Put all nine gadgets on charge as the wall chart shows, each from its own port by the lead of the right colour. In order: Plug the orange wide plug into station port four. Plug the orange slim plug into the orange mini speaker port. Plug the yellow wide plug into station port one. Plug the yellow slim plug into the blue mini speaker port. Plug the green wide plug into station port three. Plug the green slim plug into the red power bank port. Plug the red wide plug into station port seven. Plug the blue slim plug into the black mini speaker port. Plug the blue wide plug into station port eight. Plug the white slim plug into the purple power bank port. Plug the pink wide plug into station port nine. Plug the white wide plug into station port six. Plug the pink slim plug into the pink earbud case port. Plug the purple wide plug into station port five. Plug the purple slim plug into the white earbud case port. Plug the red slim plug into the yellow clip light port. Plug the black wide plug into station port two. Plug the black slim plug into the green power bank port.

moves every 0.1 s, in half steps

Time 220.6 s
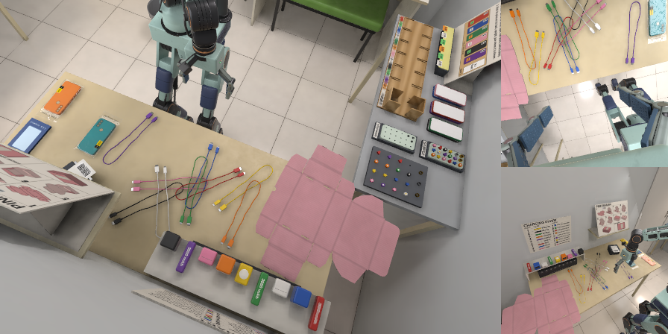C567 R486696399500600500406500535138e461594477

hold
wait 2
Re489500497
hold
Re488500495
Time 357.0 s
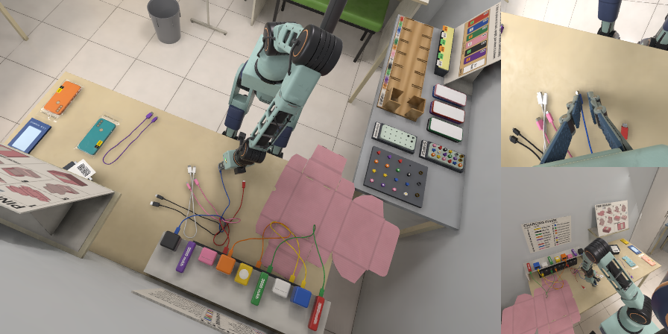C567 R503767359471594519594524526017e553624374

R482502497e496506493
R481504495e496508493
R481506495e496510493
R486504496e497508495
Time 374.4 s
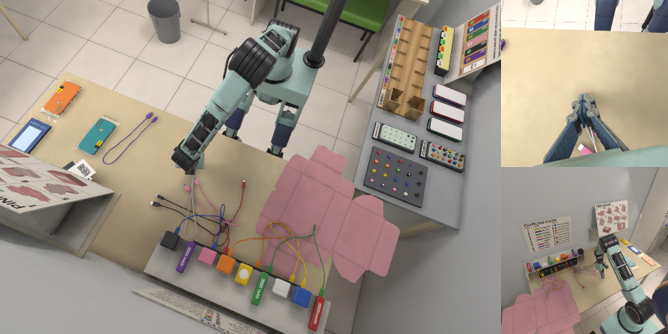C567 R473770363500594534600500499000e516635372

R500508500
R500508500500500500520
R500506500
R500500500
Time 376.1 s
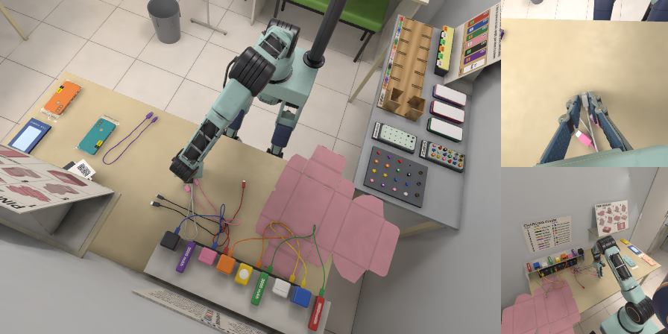C567 R473770355501594535600500499020e517639369

R499506487
hold
hold
hold
R499504491497504499500
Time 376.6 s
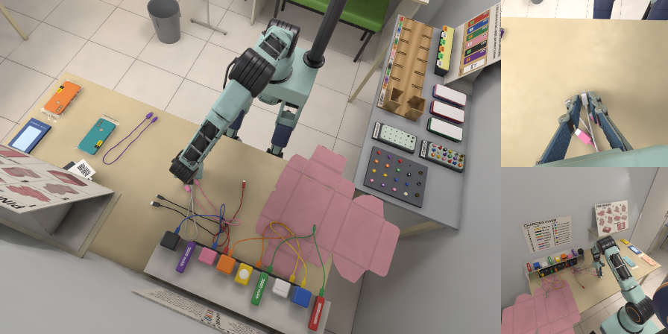C567 R473770354501594535600500499020e517640369

R497504488496508500480
R497504490497508502500
hold
R499504498
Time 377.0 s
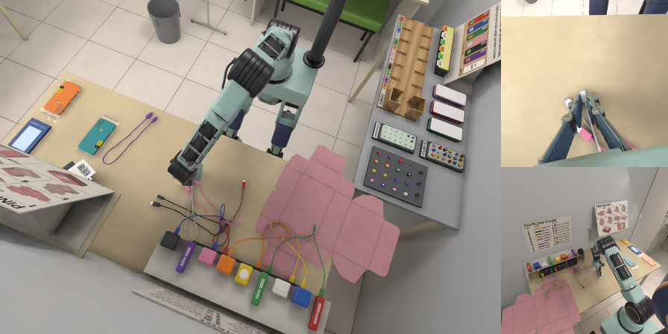C567 R472770353502594534600500494012e516640369

R499504498500500500500
hold
hold
hold
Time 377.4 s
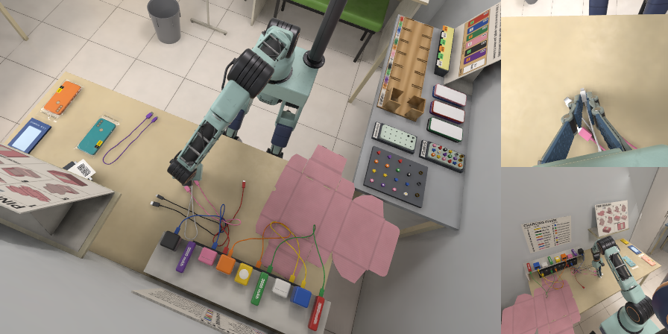C567 R472770353502594534600500494011e516641369

R495478496498486501500
R491452492498468501500
R489436488501448502500
R486438483503432501500
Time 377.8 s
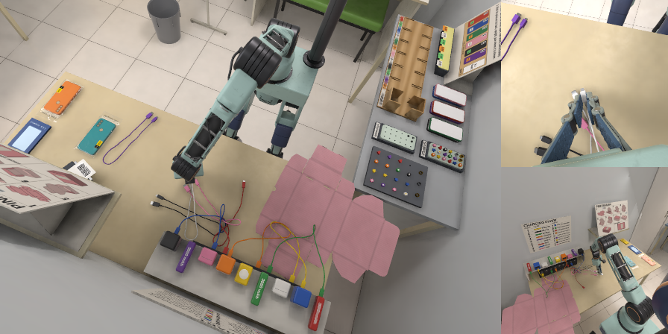C567 R470760350492594532597501523011e519634372

R486442476503424501500
R487448473503424501500
R489452469503424501500e514456531
R490454467500424500500e508456534
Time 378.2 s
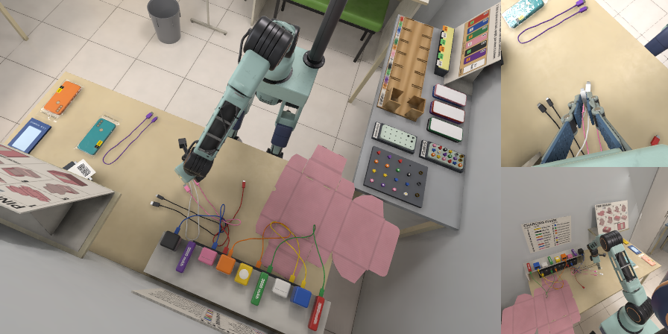C567 R468749344475594523568500573011e524624377

R493458465500426500500e508462534
R498464457500424500500
R501470453502426499500
R505476453502426499500
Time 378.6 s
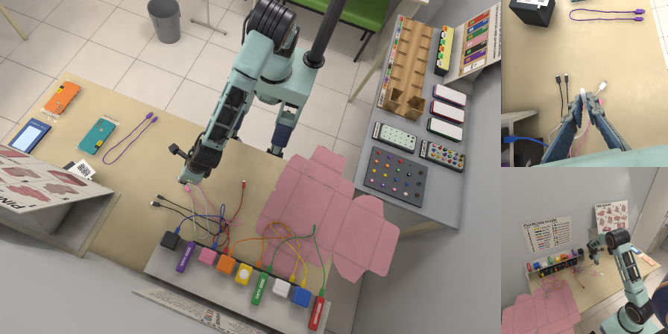C567 R467741335467594506518500598011e525617384

R509480451500424500500
R512484449500424500500
R516488447500424500500
R520492447500426500500
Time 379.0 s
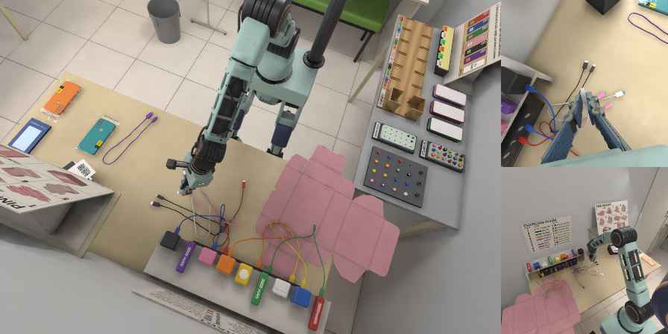C567 R471738323468594487461500592011e522613390

R529494442500426500500
R539496436500424500500
R546502432500424500500
R546506427500428500500
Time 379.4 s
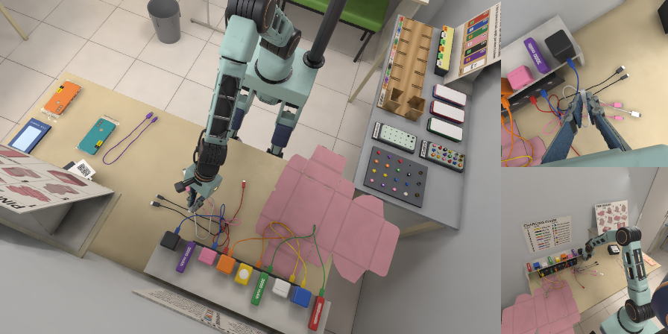C567 R480738309479594472418499557011e514614393

R535508420499448498500
R519512417499468498500e458548471
R508510438
R501506465500496500500
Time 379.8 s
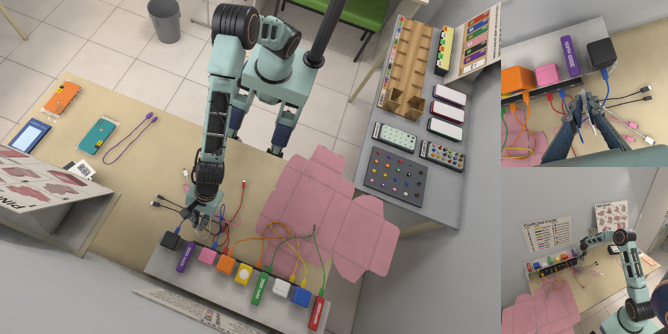C567 R484740295487594469408500539011e506623388

R499502482
R498500485
R498502489
R499502494
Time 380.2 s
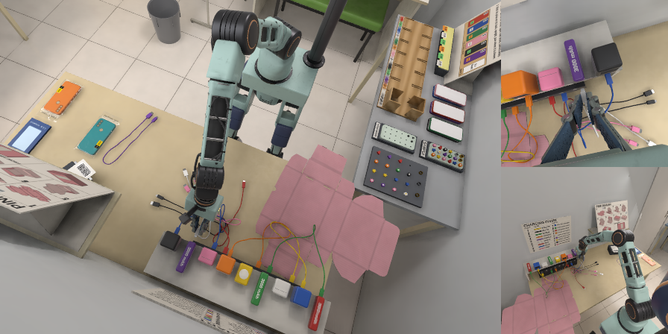C567 R484740292486594469408500539011e506625386

hold
R499500498
hold
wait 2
R499498498
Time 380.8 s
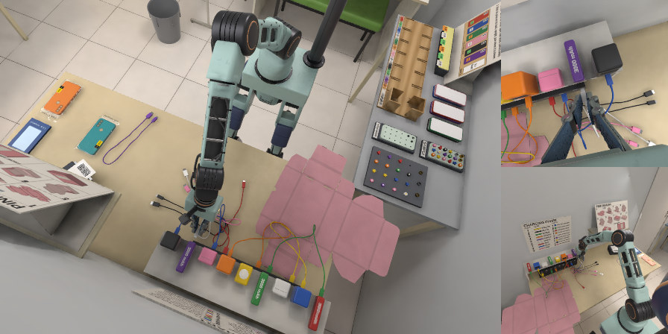C567 R483740291486594469408500539011e506626385

R497498495500498500500
R498498492
R497496490
R497496490499500498500
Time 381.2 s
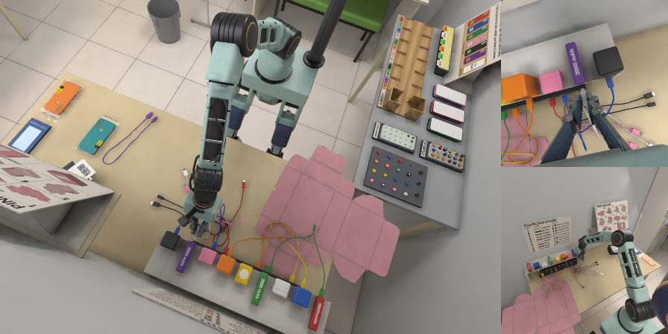C567 R483739290487594469407500538011e505626385

R498500492
R496502493
R497500490
R497500490
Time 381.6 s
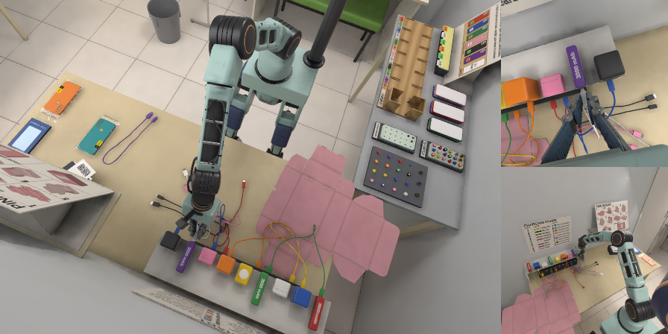C567 R482739288488594468407500538011e504628384

R497500490
R496498489
R495498487
R494500485
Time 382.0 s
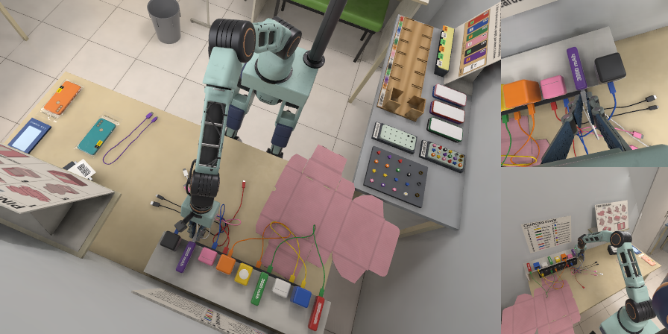C567 R482739287488594470407500538011e504629383

R493500483
R493498483
R492498482
R492498479
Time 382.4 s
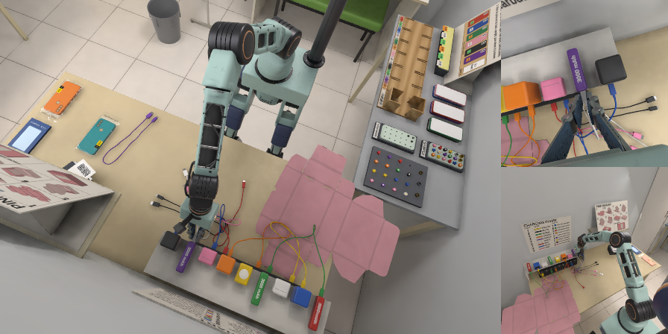C567 R481739286488595470407500538011e504631382

R499502498497500502500
hold
R499500498
hold
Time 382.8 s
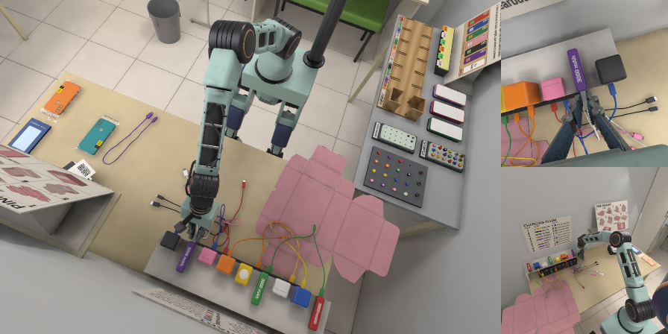C567 R481739286488594469407500538011e504630383

hold
hold
R498498497498500501514
R500498496498500501510
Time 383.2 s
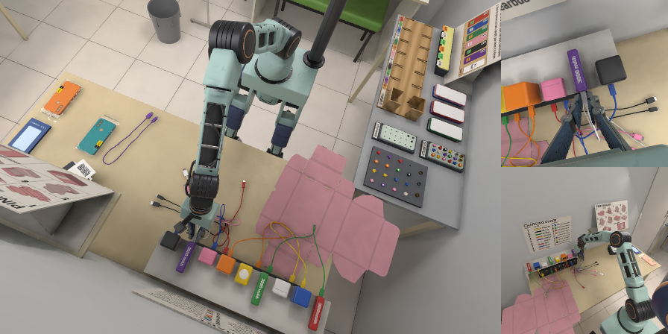C567 R481739286487594469407500538017e504630383

R502500499498500501500
hold
R501494506
R506482518
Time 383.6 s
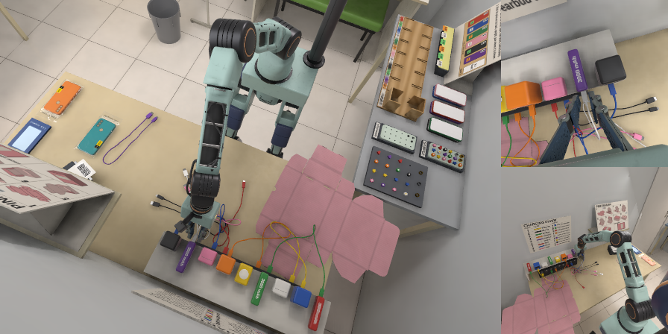C567 R482738287487594468407500538021e505629383

R508476526
R504480523
R496488530500510500500
R490494554499534498500
